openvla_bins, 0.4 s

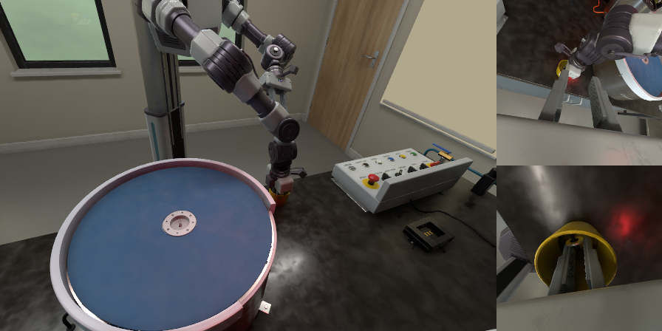R 105 131 867, 0 78 62, 37 58 -73, 15. L 111 -182 809, 10 95 -28, -85 -6 -52, 34. Camera 610, 9 -80 -59

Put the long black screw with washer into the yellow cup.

129 111 115 128 128 128 38 128 128 128 128 128 128 83
